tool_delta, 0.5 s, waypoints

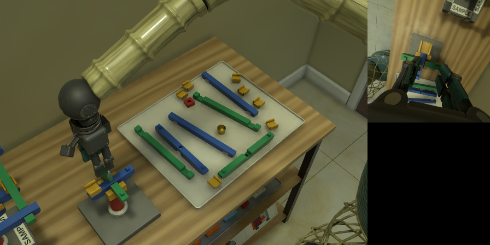R -221 875 590, 0 100 1, -64 -1 77, 46. Base. Camera 1147, 0 78 63, 100 0 0

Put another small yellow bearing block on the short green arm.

R328581553501500497500
